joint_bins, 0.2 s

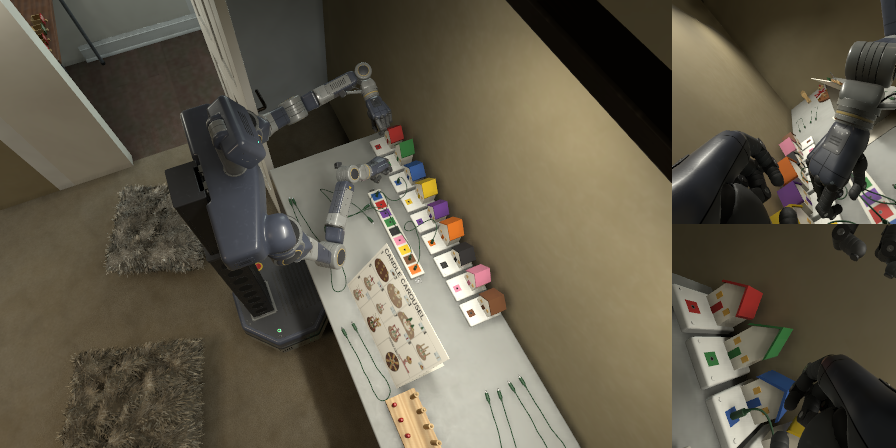R joints -13 32 -41 79 -19 -60 22, 564 87 147, 42 -16 -89, 80 53 28, 12, tips 17 28 106, 17 66 108, 6 44 75, -10 41 66, -22 39 60. L joints 34 66 -45 43 108 -98 -84, 579 187 283, 0 -50 -87, -1 87 -50, 12, tips 18 -28 106, 18 -65 107, 7 -44 75, -10 -41 66, -21 -39 59. Torso joints 618. Base. Camera 79 -742 1607, 14 43 -89, 93 -37 -3

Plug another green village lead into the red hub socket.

116 128 142 137 116 97 172 31 128 128 128 128 128 128 128 128 128 128 128 128 128 128 128 128 128 128 128 128 128 128 32 128 128 128 128 128 128 128 128 128 128 128 128 128 128 128 128 128 128 128
